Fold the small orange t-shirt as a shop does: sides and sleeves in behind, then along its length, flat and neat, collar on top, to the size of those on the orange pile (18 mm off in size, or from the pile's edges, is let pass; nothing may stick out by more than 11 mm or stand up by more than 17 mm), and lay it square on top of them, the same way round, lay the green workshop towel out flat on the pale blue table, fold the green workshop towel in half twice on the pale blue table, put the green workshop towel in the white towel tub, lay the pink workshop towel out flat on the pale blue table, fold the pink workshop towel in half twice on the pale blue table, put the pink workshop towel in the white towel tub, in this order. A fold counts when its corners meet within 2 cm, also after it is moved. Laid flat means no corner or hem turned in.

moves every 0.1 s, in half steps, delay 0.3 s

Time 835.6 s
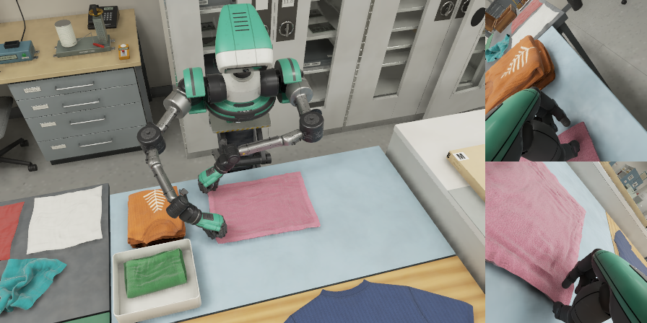C546 R476816463513598487598489517011t515528624i515566625m506543574r490541566l479539560e412762536 L464816521503600500598497520012t515472625i515433625m506457575r490460566l478461560e567755548

L502502499
R501500502500500504500
L501500502
hold
Lt500501500
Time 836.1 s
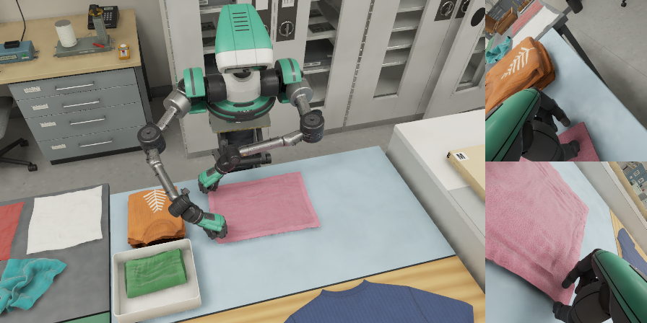C546 R476816462509599486598493517011t515528624i515566625m506543574r490541566l479539560e412761535 L464816521501600500598499519012t515472625i515433625m506457575r490460566l478461560e568756548

L500500500
hold
R500502500 L500502500
R500504500 L500504500
R502504499 L500506500t499500500
R502504499 L501506502
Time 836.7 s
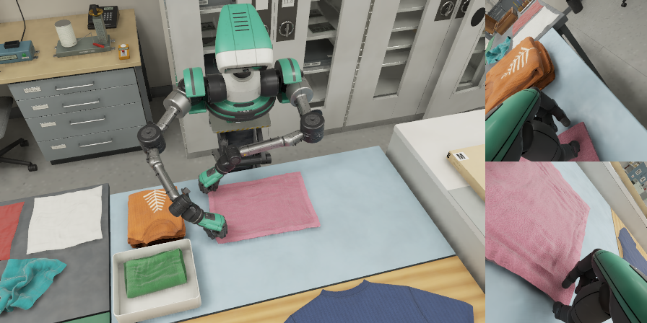C546 R476816463508599486598494517011t515528624i515566625m506543574r490541566l479539560e412761535 L464816521501600500598499519012t515472624i515433625m506457575r490460566l478461560e568756548

R502506499
R500506500
R499506498
Rt500501500i500498500 Lt500498500i500502500
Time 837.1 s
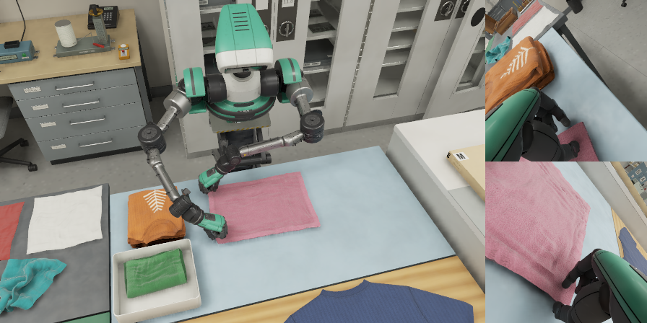C546 R476817462508599486598494517011t515528624i515566625m506543574r490541566l479539560e412761535 L464817521501600500598499519012t514472624i515433625m506457575r490460566l478461560e568757548

Rt500504499i501496499l500500499 Lt501497499i501503499m500500499r500500499l500500499
R500506500t500509498i501491498m500500498r500500497l500500498 Lt501491498i501508498m500500497r500500498l501500498
Rt501514496i502486496m500500497l501500497 Lt501498500i500501500m499500500r500500499l501500500
R500504500t501512496m500500497r500500497 Lt501495499i500504499m500500499r500500499l500500499
Rt501507498m500500497r500500497l501501497 L500504500t501490497i501510497m500500497r500500497l500500497
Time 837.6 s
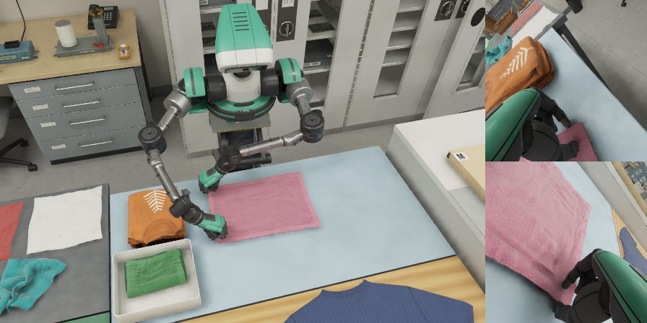C546 R476818462508599486598494517008t515531624i515563625m506543574r490541566l479539559e413762535 L464817521501600500598499519009t514471624i516436625m507457574r490460566l478461560e568757548

Rt500501500i500499500m500500497 Lt502487496i502512496
R500504500t500498502i500502501m500500497r499500497l500500498 Lt501491498i501508498m500500497r500500497
Rt499497502i499503502m500500497r499500497l500500498 L500504500t500496500i500503500m500500497r500500497l501499498
Rt499497502i499504502r500501498 Lt500499500i500501500m500500497l501499498
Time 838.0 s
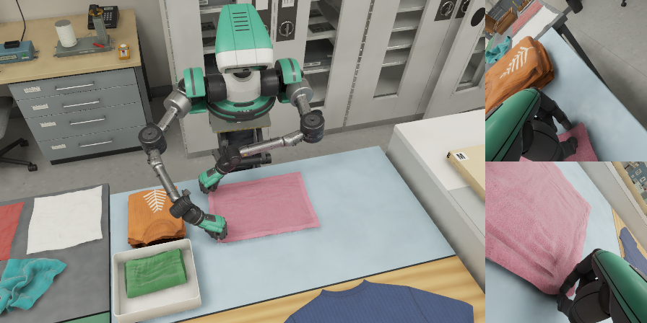C546 R477818462508599486598494517000t516541621i517554622m507543570r491541562l479540555e413762535 L464817521501600500598499519000t515463622i516444623m506457571r490460563l479461557e568757548

Rm500501499l500501500 Li500500501m500500497r500500497l501499498
R499506498t500498501m500501501r500501501l500500501 L499506498t500501501i500499501r500499498l500499498
Rm500500502r500500502 Lt500502501i500499501m500499499
Rt500497501i499504502l500500502 Lt500503501i500498500m500499501r500500501l500500501
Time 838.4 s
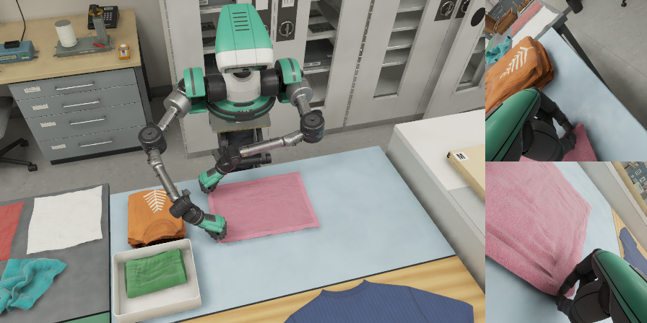C546 R477818462508599486598494517000t515538623i516555623m507544566r490541559l479540553e413762535 L464817521501600500598499519000t515461622i516444624m506457567r490460560l479460554e568757548

Rt500495501i499505502m500499504r500498503l500500502 Lt500505501i499496500m500502504l501502503
Rt500493501i499506501m500498504r500498504 Lt500506502i499495501m500501507r500500506l500501506
R500506500i499507501m500499504l500500502 Lt500507502
Rt500494501i499507501r500500502 Lt500508502m500499504
Rt500497501i499504501m499501502r500501502l501499503 L502506499502500499500t500505501i500501500r499500502l500500501
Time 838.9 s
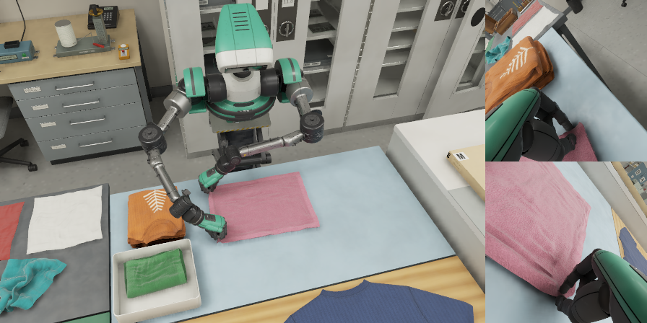C546 R477818462509599486598494517000t515536624i516556624m507543570r490540562l478540556e413762535 L464817521501600500598499519000t515463623i516440624m507457569r491460560l479461555e568757548

R497506499t501504499i501496499m499501501r500501501l501499502 Lt500498500i500504499
Rt501510497i501490497m500501498r500501498l501500499 Lt501492498i502510497m500500497r500500498l500500498
R497504499t501514495i502486495m500500497 L502504499t501487496i502514495r500500497l501500497
Rt501511497m500500497r500500497l500500497 Lm500500497r500500497
